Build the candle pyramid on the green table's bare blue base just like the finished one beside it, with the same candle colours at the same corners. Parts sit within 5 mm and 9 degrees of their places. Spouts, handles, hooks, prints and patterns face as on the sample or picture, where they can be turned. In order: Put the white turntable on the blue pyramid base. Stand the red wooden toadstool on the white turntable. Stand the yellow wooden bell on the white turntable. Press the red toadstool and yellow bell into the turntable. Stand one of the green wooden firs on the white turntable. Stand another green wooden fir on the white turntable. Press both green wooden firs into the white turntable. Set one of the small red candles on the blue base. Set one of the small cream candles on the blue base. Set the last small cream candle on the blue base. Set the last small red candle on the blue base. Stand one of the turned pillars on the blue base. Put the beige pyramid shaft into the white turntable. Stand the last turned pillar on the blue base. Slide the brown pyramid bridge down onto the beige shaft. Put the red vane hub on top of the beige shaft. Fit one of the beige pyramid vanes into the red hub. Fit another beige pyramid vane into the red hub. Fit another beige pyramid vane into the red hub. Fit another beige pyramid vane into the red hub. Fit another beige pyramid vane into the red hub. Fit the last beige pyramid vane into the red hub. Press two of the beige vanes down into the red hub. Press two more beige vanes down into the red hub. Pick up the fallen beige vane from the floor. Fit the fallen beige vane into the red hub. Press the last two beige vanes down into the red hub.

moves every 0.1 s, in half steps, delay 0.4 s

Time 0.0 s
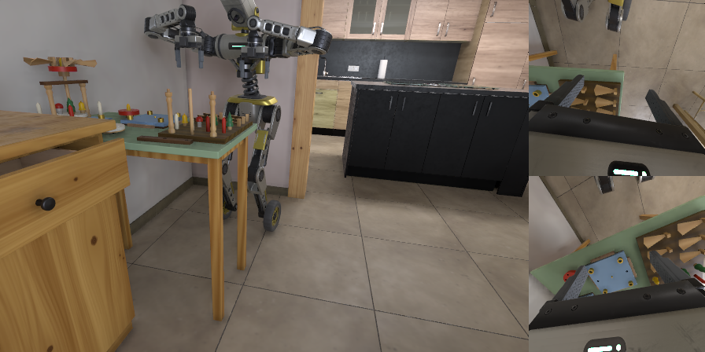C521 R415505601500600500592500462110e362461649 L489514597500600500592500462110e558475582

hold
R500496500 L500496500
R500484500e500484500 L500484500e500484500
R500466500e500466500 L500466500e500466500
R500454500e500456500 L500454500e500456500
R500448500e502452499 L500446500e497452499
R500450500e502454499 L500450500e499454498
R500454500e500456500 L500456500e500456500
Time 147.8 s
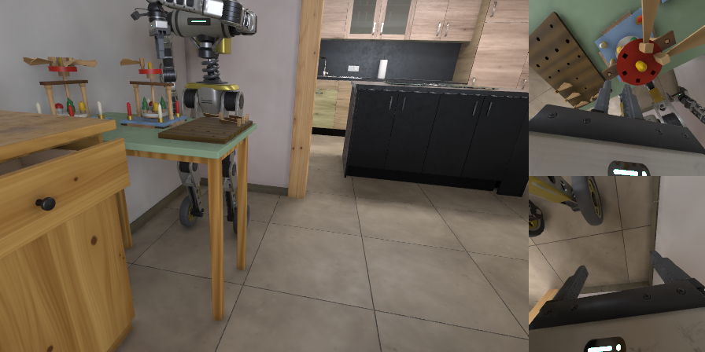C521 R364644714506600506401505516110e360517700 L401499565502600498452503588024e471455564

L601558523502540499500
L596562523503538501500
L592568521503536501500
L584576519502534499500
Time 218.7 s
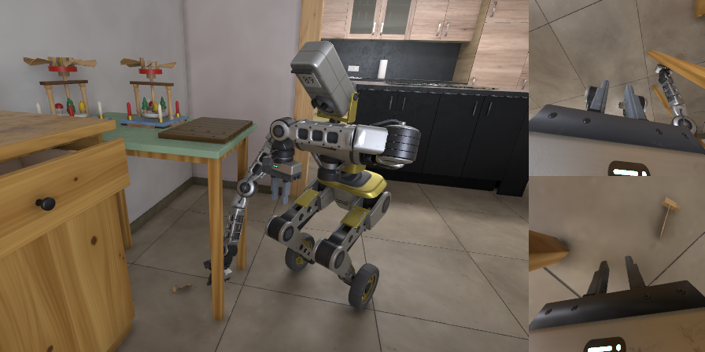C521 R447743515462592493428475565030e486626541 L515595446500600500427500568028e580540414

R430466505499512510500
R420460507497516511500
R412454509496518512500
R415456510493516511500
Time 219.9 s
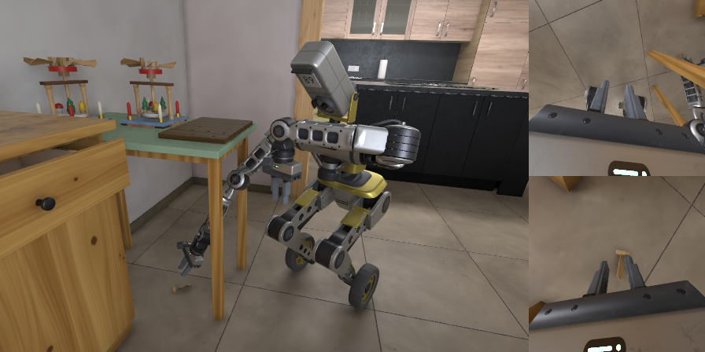C521 R411724520446584495448472581030e476618543 L515595446500600500427500568028e580540414

hold
hold
R501500502
R503500501
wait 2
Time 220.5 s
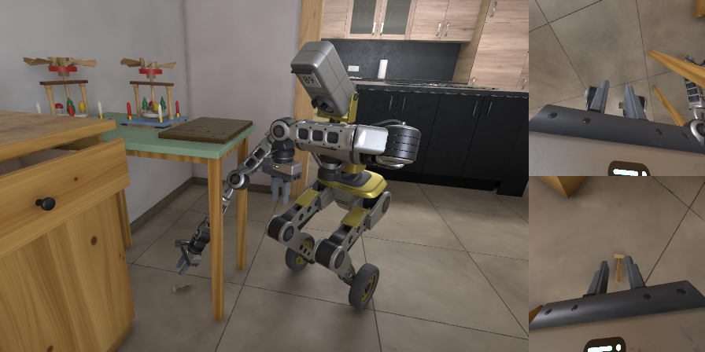C521 R410724520446584494449473581030e476618543 L515595446500600500427500568028e580540414

hold
B504500504
B516500514
B531501526
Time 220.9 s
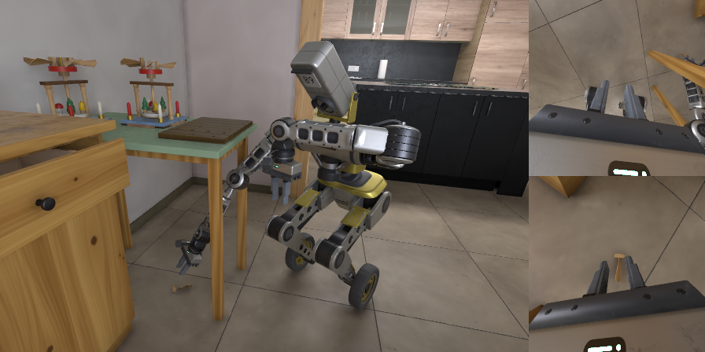C521 R410724520446584494449473581030e475618543 L515595446500600500427500568028e580540414

B541501533
B541501533
B530501524
B513500511
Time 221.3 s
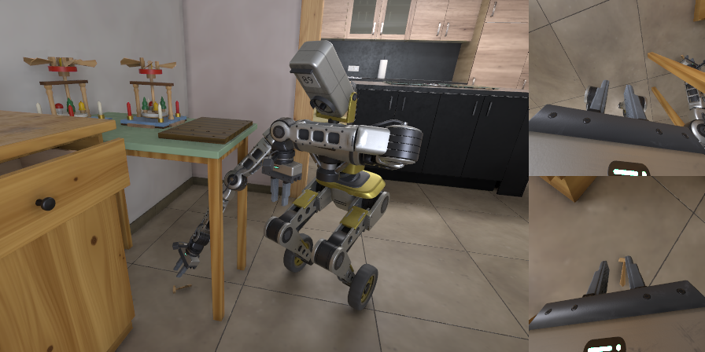C521 R406724508446584492445473579030e470618535 L514595439500600500424500565028e580540410

hold
hold
hold
hold
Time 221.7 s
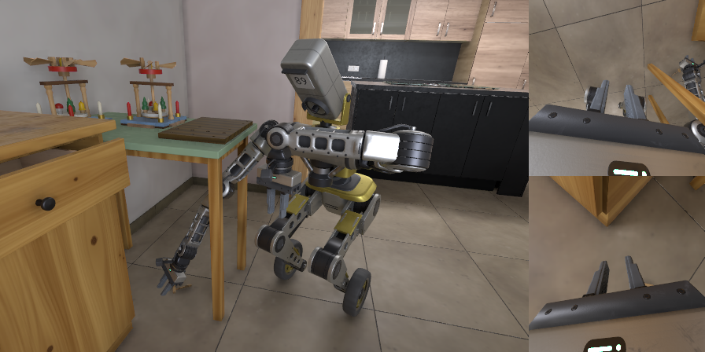C521 R400724486447584488440473575030e461618517 L512596424500600500420500560028e580541401

hold
R508510509495496496496
R516520518490492492500
R515522521489492493500
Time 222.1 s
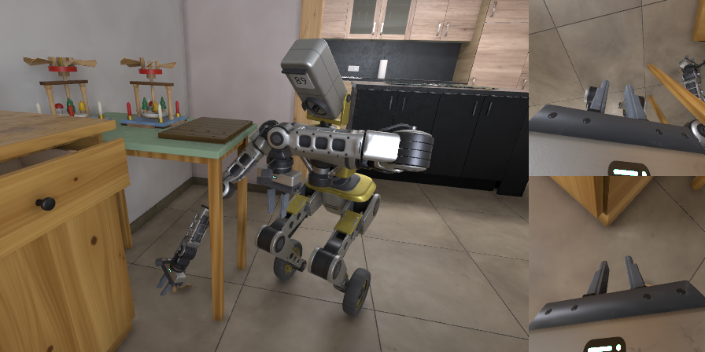C521 R400724487447584488440473575030e462618518 L512595425500600500420500560028e580540401

R513518518490494495500
R512512516491494496500
R507506515491494496500
R502504515492496498500
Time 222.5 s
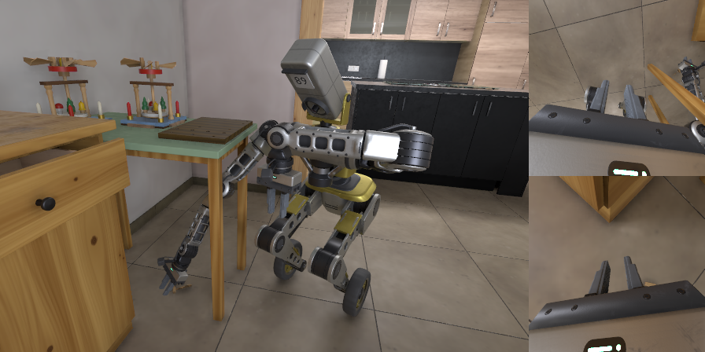C521 R402727490451585481436479574026e462619521 L512595425500600500420500560028e580540401

R501504513493496500500
R499502514494498501500
R497500514493498504500
R497500514493498504500
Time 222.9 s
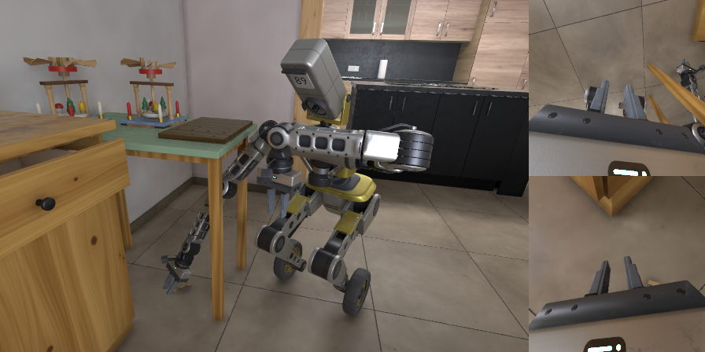C521 R404729493454585474432486572026e463621527 L512595425500600500420500560028e580540401

R498500515495500503500
R496498516495502503500
R495500522494502506500
R495502526495502508500
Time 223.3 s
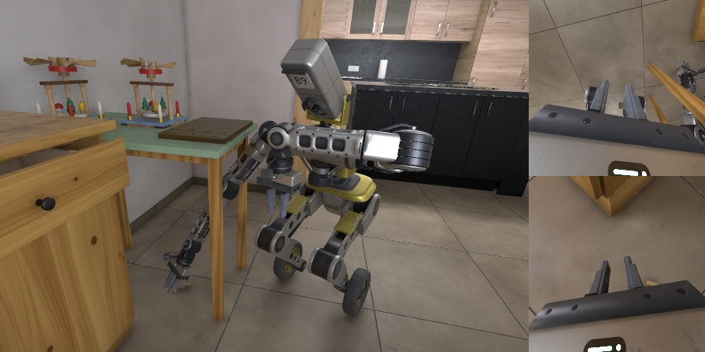C521 R404729496453583469431488572026e466624532 L512595425500600500420500560028e580540401

R495502531497504507500
R496502535499508505500
R499506540500510504500
R507512550502514503500
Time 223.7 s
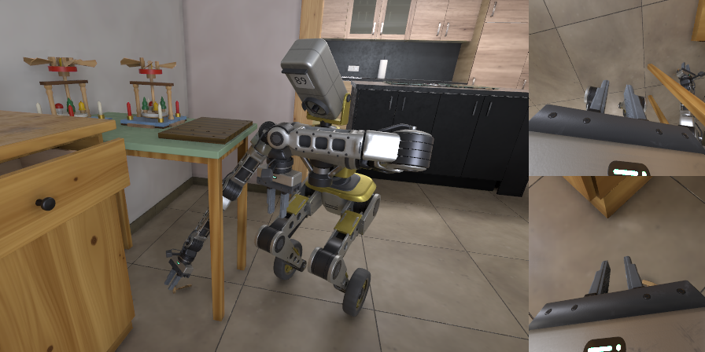C521 R403729501450580467433488573026e469627535 L512595425500600500420500560028e580540401

R514518557504516502500
R522524564505518501500
R530528564506518499500
R531526554508516498500
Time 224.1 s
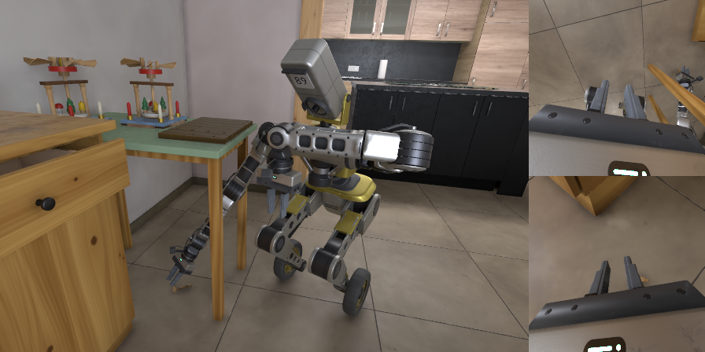C521 R403731510445578471439485578026e474629539 L512595425500600500420500560028e580540401

R523518538505512497500
R513508518
hold
R500500500
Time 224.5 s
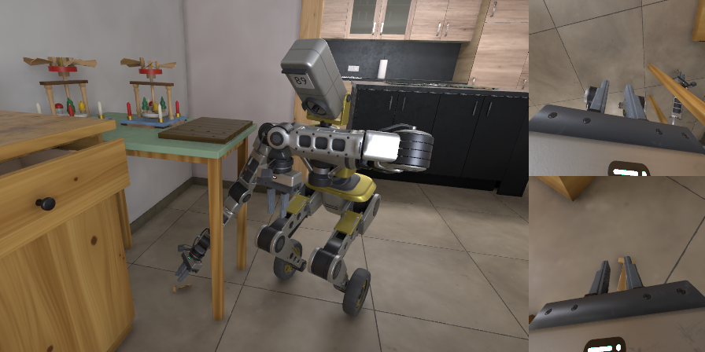C521 R409736523442579482449482584026e480632540 L512595425500600500420500560028e580540401

hold
hold
hold
hold
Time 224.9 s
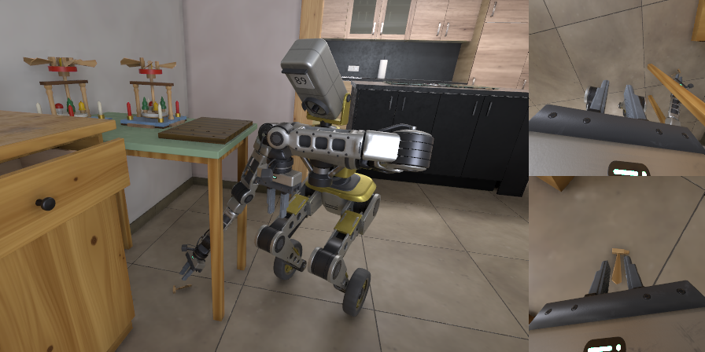C521 R411738526442580484450482585026e481633541 L512595425500600500420500560028e580540401

R499500498
R497498499
hold
hold
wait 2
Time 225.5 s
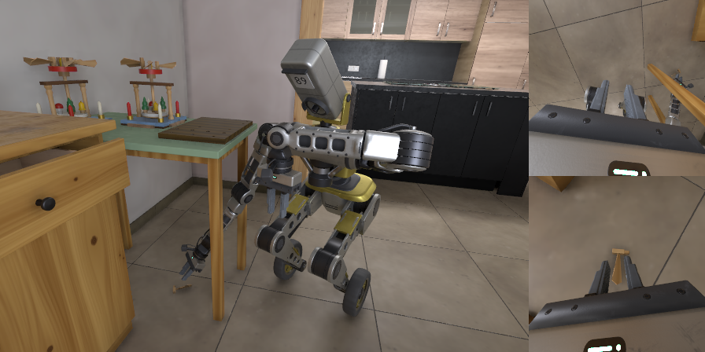C521 R411738525442580484450482585026e481633541 L512595425500600500420500560028e580540401

B509500507
B525500518
B540501528
R500502496 B546501532
L502500499 B541501530
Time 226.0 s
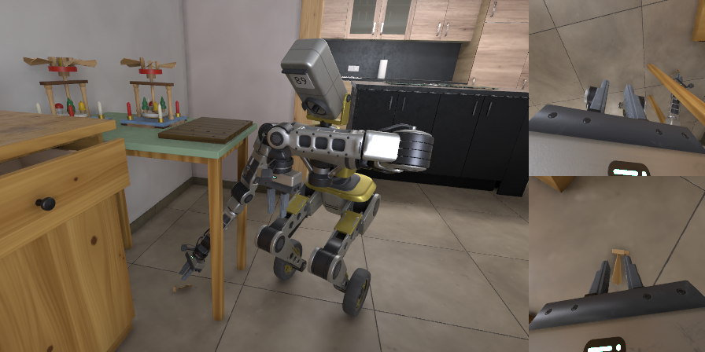C521 R411737525442580484450482585026e480633540 L512595425500600500420500560028e580540400

B528501521
R500500504 B511501508
L498500501
hold
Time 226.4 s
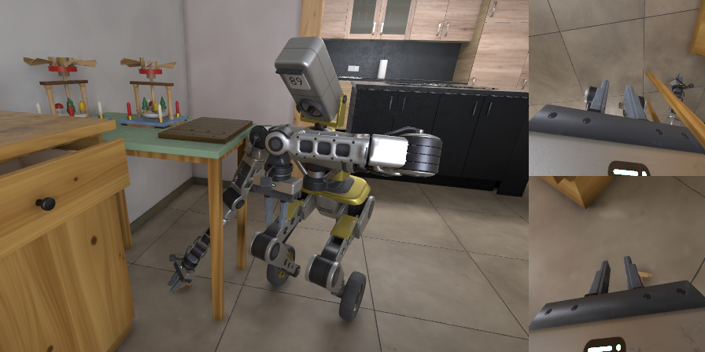C521 R400737498444580479443482580026e468633517 L510595407500600500415500553028e580540388

hold
L500500500
hold
hold
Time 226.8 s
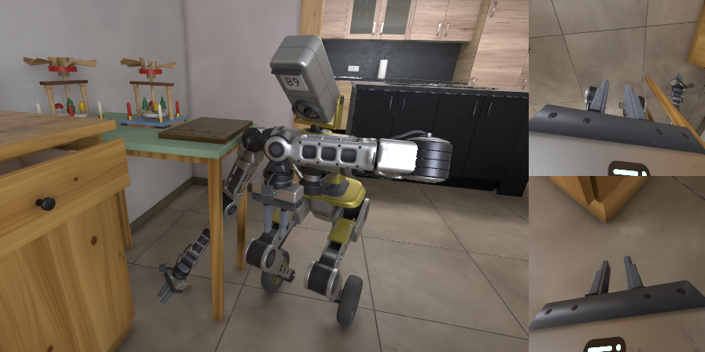C521 R398738491445580478442482579026e466633513 L510595402500600500414500551028e580541386

R502502508502502499506
R508504516503502498500
R516506530504504495500
R522510543507506493500
R532514556511508491500
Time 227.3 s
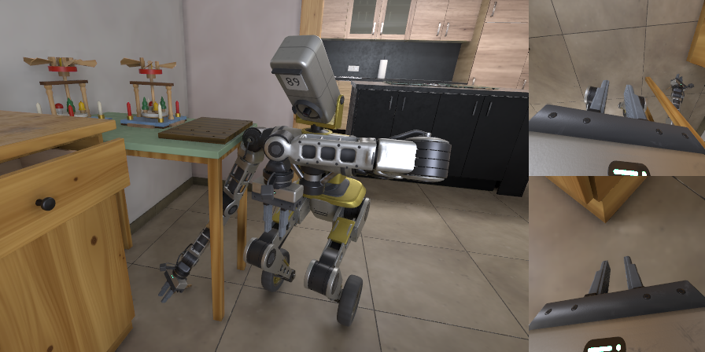C521 R398738491445580478442482579032e466633514 L510595402500600500414500551028e580541386

R534514564513510490500
R538516570514512489500
R538516573514512489500
R539516572513512490500
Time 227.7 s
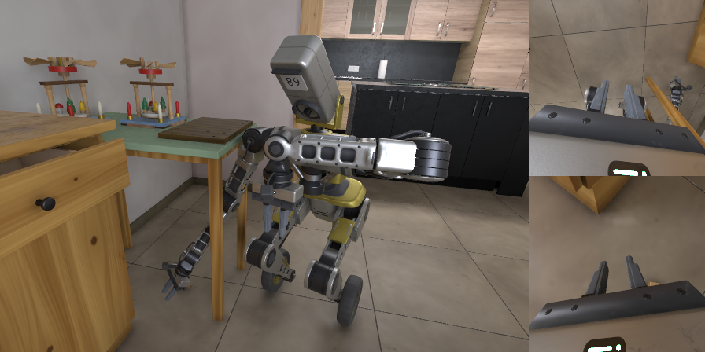C521 R402739498447583483444480580032e468633522 L510595402500600500414500551028e580541386

R537516569513510490500
R531514558511508491500
R526510550509508492500
R519506535507506493500
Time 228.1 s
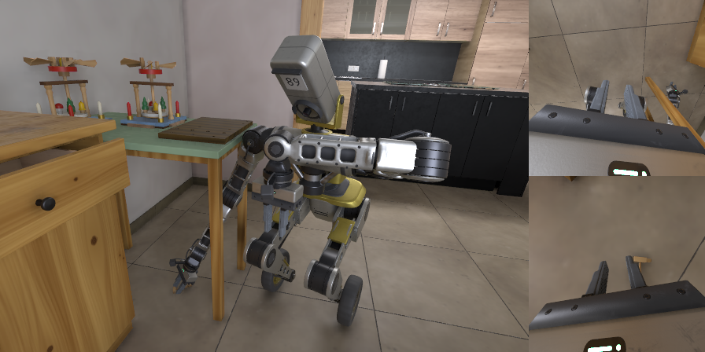C521 R411743514453588497449476583032e470632531 L510595402500600500414500551028e580541386

R512504520
R505502509502502499500
hold
hold
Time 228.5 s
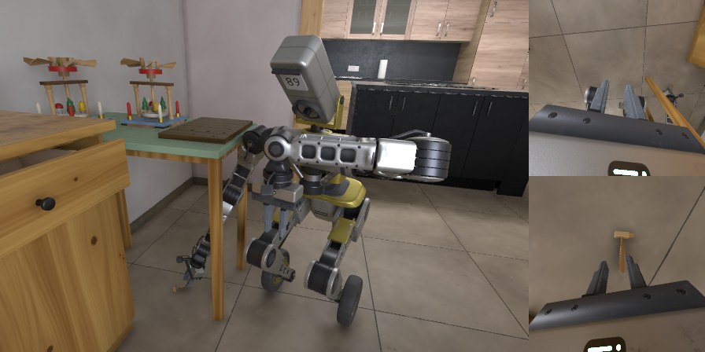C521 R417745526459591506453473584032e470631534 L510595402500600500414500551028e580541386

hold
R496508500
R494512501
R494512501
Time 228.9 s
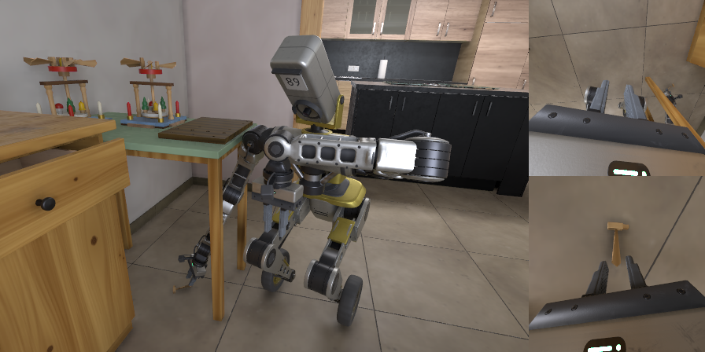C521 R418746528460591508454473584032e471631534 L510595402500600500414500551028e580541386

R496512500
R496508500
R497504502
R498504501
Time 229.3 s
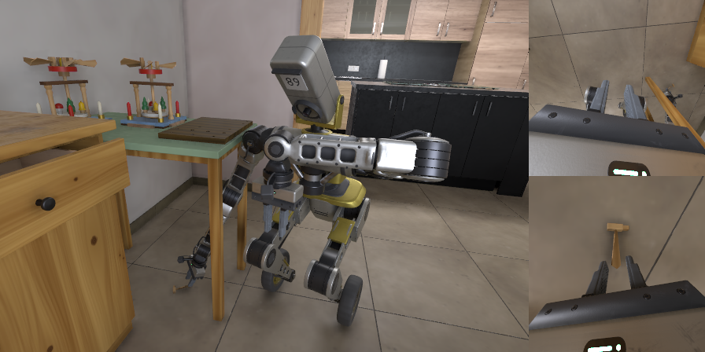C521 R417748528460591508454473584032e469632529 L510595402500600500414500551028e580541386

hold
hold
hold
R500500500500500500495
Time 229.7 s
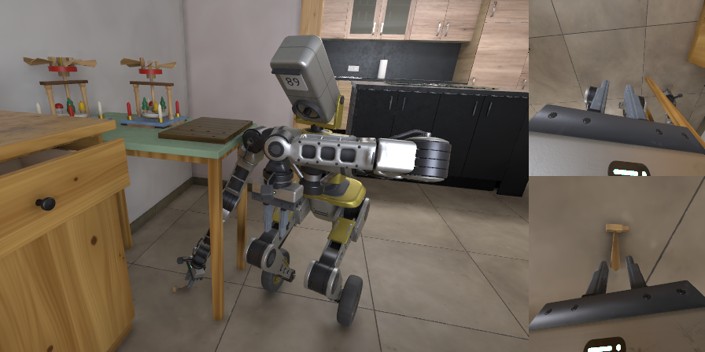C521 R417749528460591508454473584032e467633520 L510595402500600500414500551028e580540386

hold
R500500500500500500495
hold
R500500500500500500495
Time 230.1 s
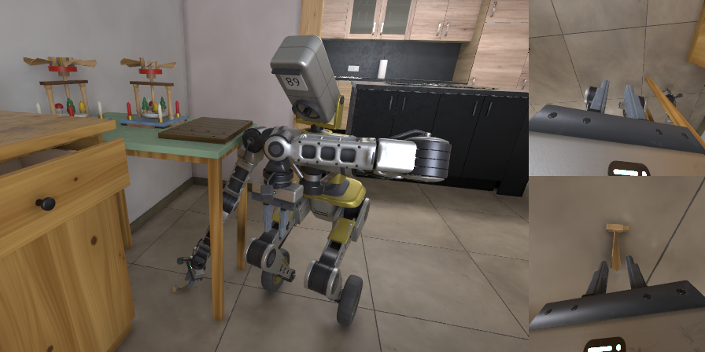C521 R417749528460591508454473584027e467633519 L510595402500600500414500551028e580541386

hold
R500500500500500500497
hold
R500500500500500500496
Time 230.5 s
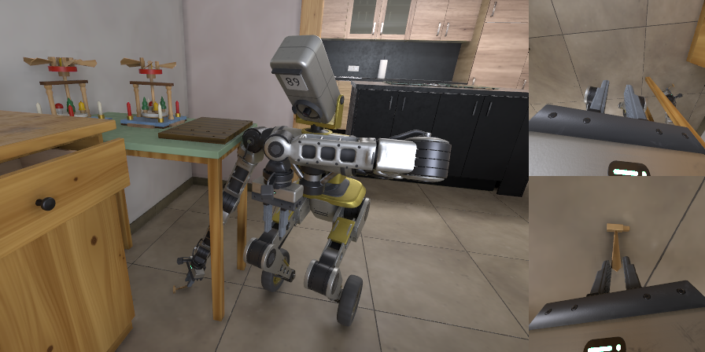C521 R417749528460591508454473584017e467633519 L510595402500600500414500551028e580541386

hold
R500500500500500500497
hold
R500500500500500500497
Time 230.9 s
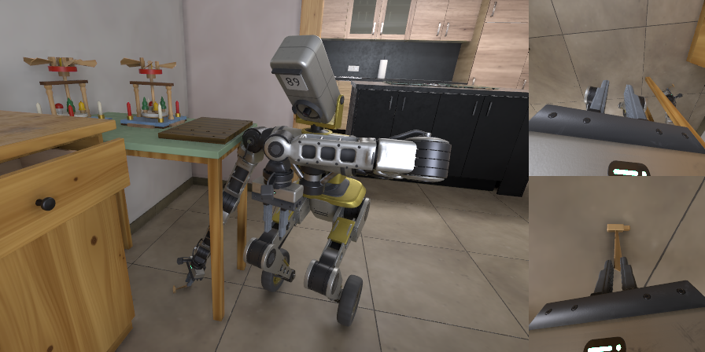C521 R417749528460591508454473584010e467633519 L510595402500600500414500551028e580541386

hold
hold
hold
hold
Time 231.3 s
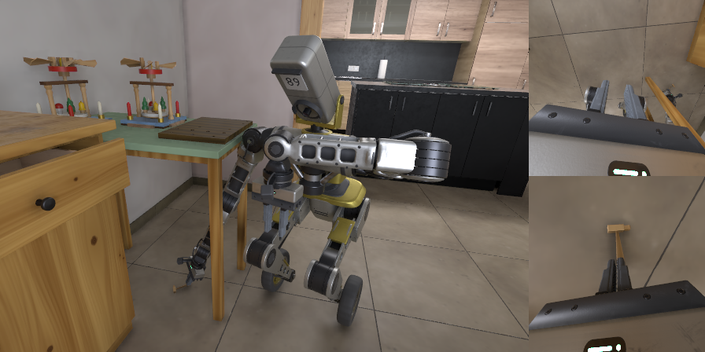C521 R416749528460591508454472584001e467633519 L510595402500600500414500551028e580540386

R504500500
R505490497499500498500
R504478491498502501500
R495472489498506504500e516492553
R482472483495512508500
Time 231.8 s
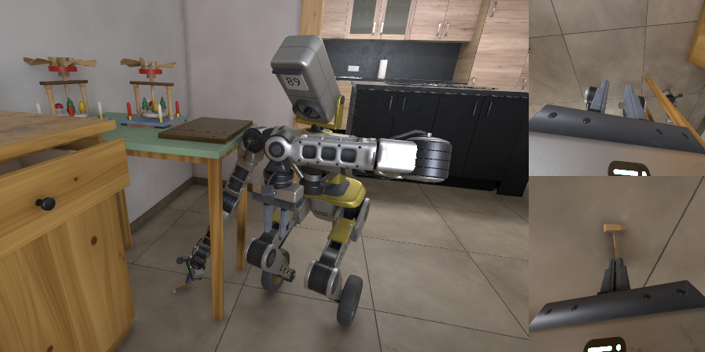C521 R416749528460591509454472584001e468633522 L510596402500600500414500551028e580541386

R469474477495516510500
R456478470494520513500
R449482466493524516500
R448486468494526518500
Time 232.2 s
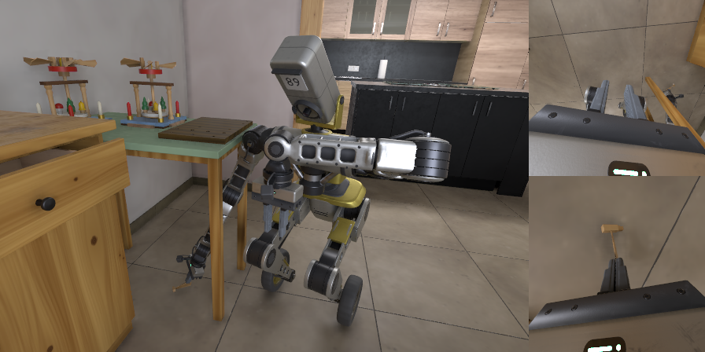C521 R416744526459591509458472586001e471631534 L510595402500600500414500551028e580541386

R452490471495524515500
R466494479496516509500
R477496486497510507500
R490500495
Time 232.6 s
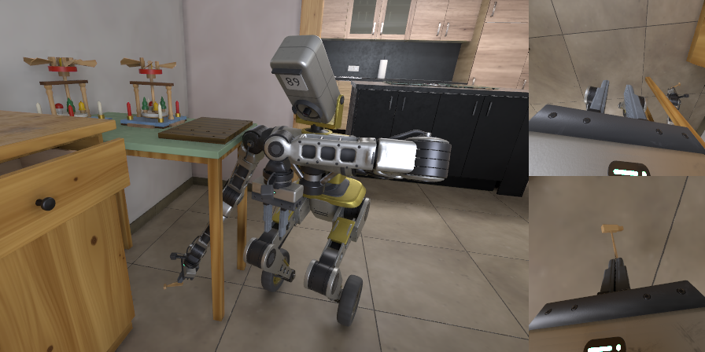C521 R406739520451586513476473593001e469632527 L510595402500600500414500551028e580540386

hold
hold
hold
hold
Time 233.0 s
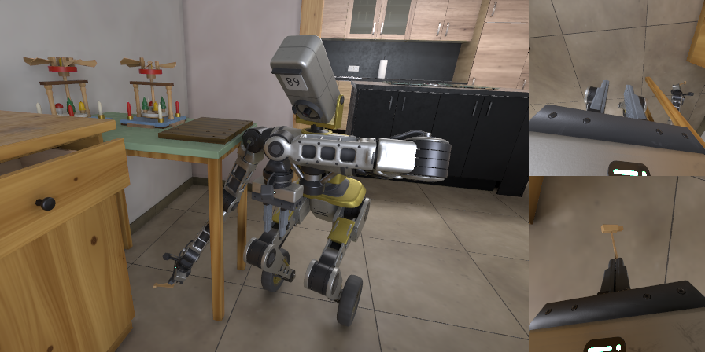C521 R399738516447583516488474596001e466632519 L510595402500600500414500551028e580540386

hold
hold
R501500502
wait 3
B495500497
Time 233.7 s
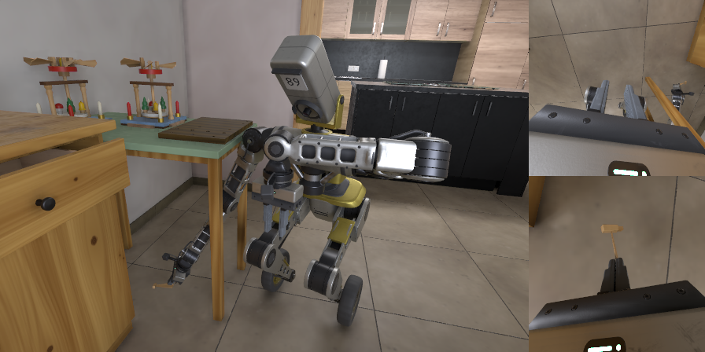C521 R399738516447583516488474596001e466632519 L510595402500600500414500551028e580540386

B483500489
B468501479
R501500502 B459501473
B460501474
B471500481
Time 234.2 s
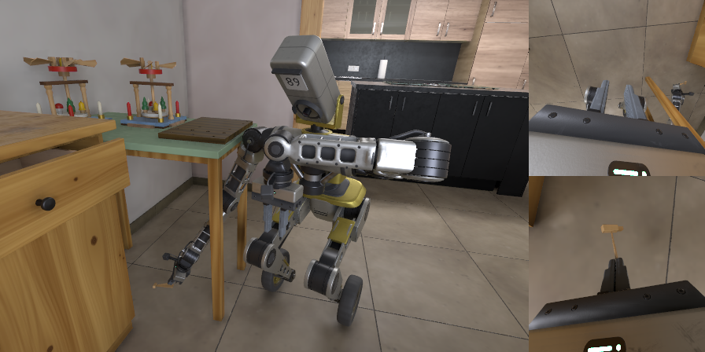C521 R400738518447583516489474596001e468632523 L510596403500600500414500551028e580541388

R498500497
hold
hold
hold
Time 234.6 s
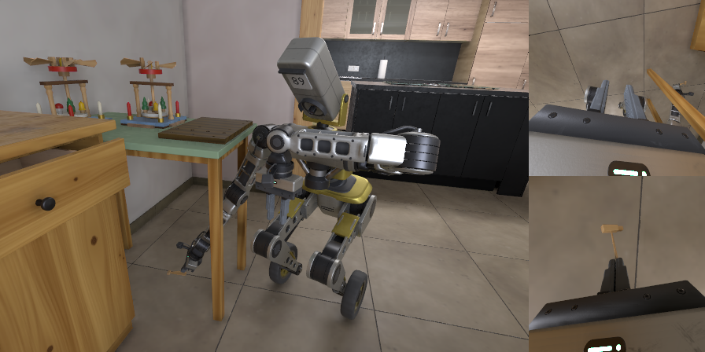C521 R411738543448583520496474596001e479632542 L512595421500600500418500558028e581540399

hold
hold
R486496478490494503500
R470492455481488507500
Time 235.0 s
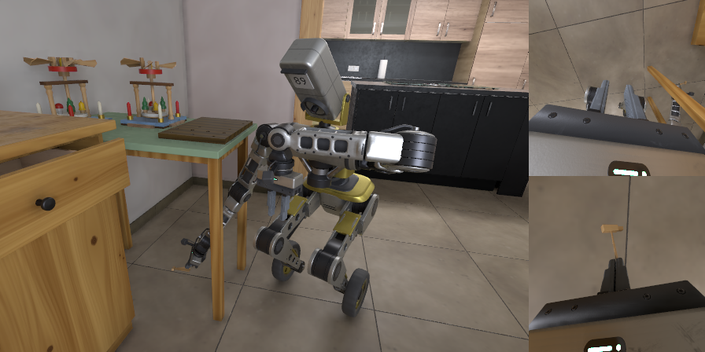C521 R412738545448583521497474597001e478632542 L512595422500600500419500558028e581540399

R463488447477486509500
R468486452478486511500
R476486461483488510500
R482488467486492508500
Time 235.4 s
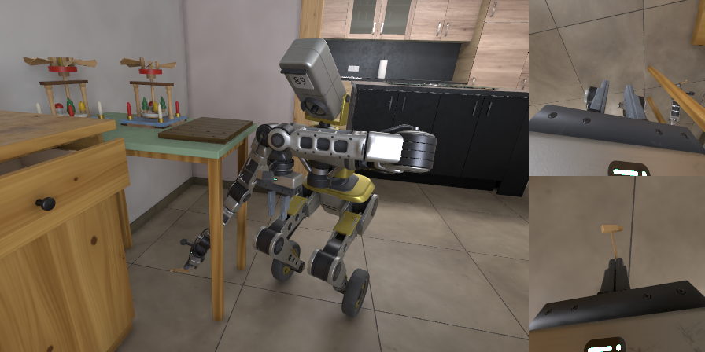C521 R409738540446583513493481598001e477632541 L512595422500600500419500558028e581540399

R485488472490494506500
R488490477493496507500e508506483
R490492480494496506500e512506474
R495494484495496503500e509506473
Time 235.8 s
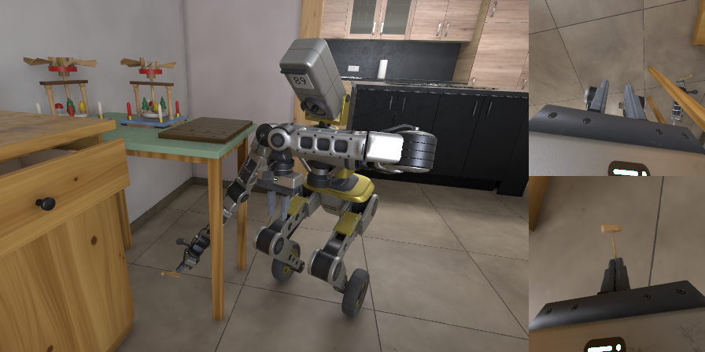C521 R403735531439579497486493599001e477632539 L512595422500600500419500558028e581541399

R493494485496496505500e508504479
R494494483494496506500e505502481
R490488476494496509500e502500480
R488486465494496509500
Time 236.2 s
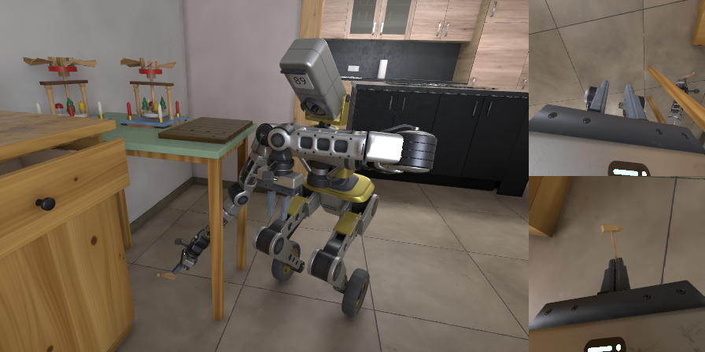C521 R401733527437577491483498598001e478632535 L512595422500600500419500558028e581540399

R488484449491496508500
R490484438493498507500
R494486433495502503500
R500492434499506498500
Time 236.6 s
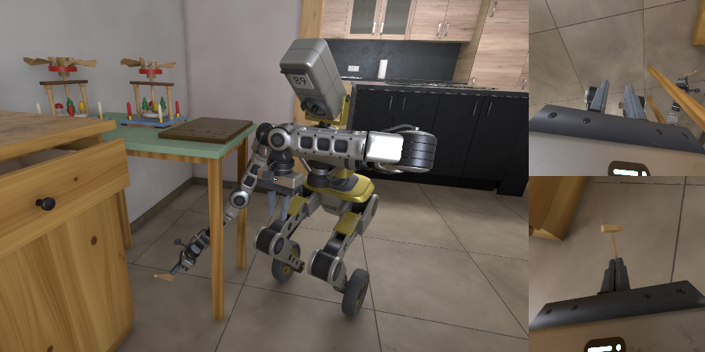C521 R399731521433573485480501598001e478633530 L512595422500600500419500558028e581540399

R500494446504508495500
R502496461507508496500
R502498480505506497500
hold
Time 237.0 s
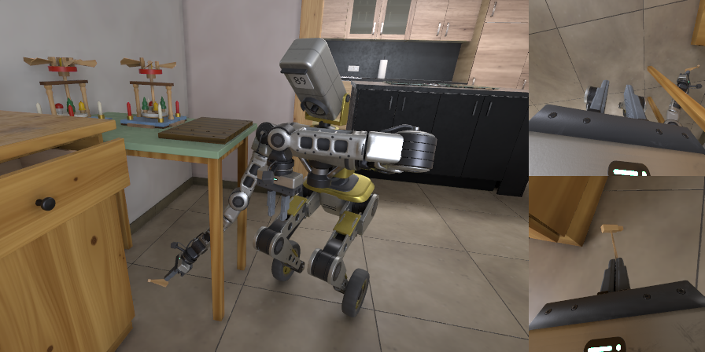C521 R397728507431571483481505598001e479632523 L512595422500600500419500558028e581540399

hold
hold
hold
hold
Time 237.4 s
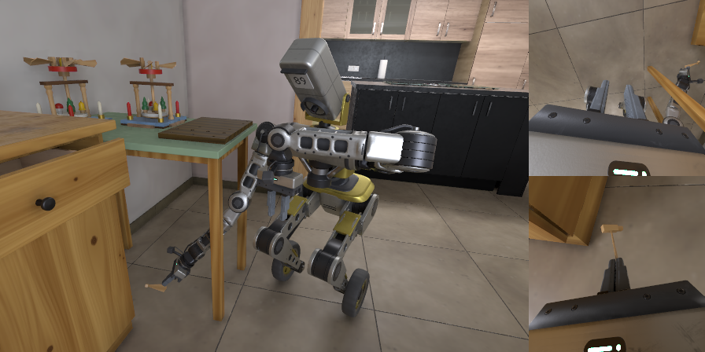C521 R398727502432573488485502599001e479631517 L512595422500600500419500558028e581540399

B496500499
B484500498
B468500496
B455500493
B448500492
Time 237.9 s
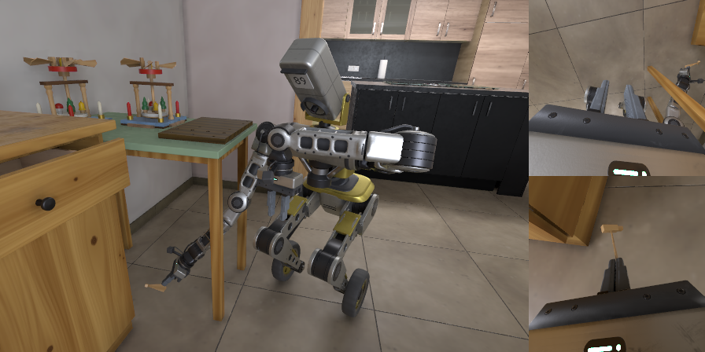C521 R398727502433573488485502599001e480631518 L512596422500600500419500558028e581540400

B448501492
B455501493
B467500495
B484500498
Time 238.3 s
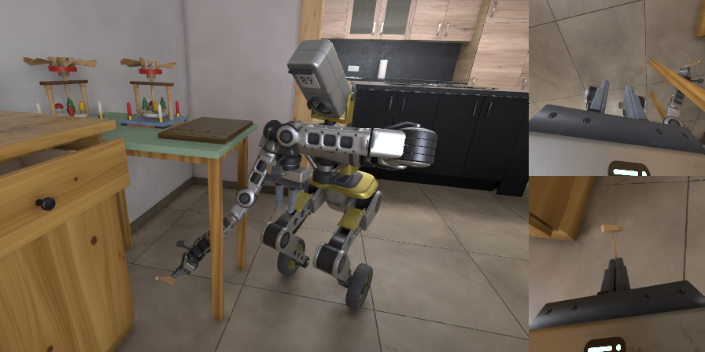C521 R408727519432573490487502599001e490631533 L521595437500600500420500560028e589540413

B492500504
B487500515
B473499528
R501500497 B459498541
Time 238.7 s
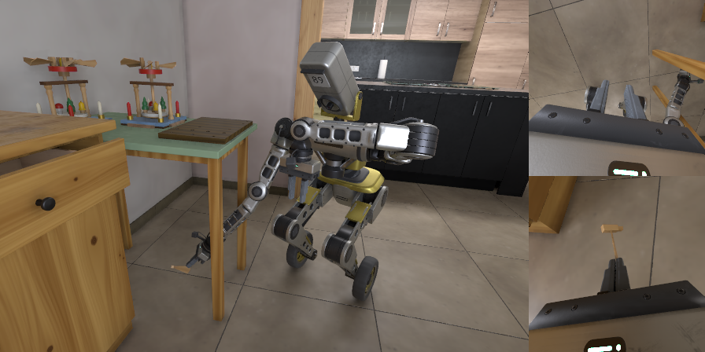C521 R417727534432573490488502599001e499631547 L529595450500600500421500561028e597540425

R501500497 B448498550
L503498501 B441497556
R501500497 B438497559
L500500500 B439497559
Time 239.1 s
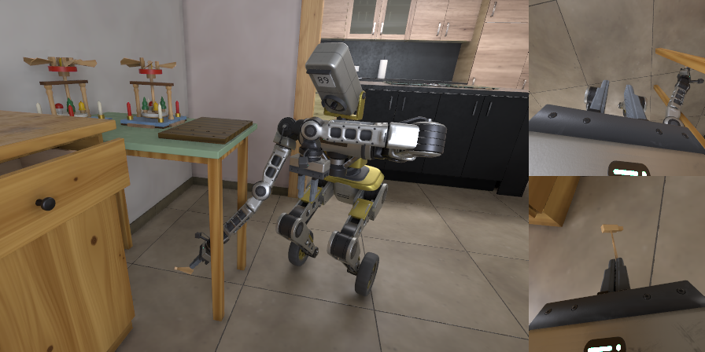C521 R424728530433573486481502598001e505631549 L542596455500600500416500555028e611540435

B443497556
B451497548
B461498538
R498502501 B474499526
